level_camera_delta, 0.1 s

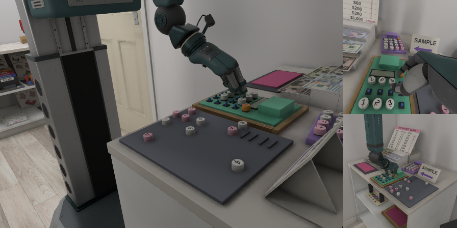R 145 205 584, 46 87 19, 38 0 -93, 14, tips 16 27 124, 16 67 126, 6 44 72. Camera 1041, -3 40 92, 100 7 0

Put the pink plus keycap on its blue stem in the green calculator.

R454499501500507500500t500499500i500500500m500500502
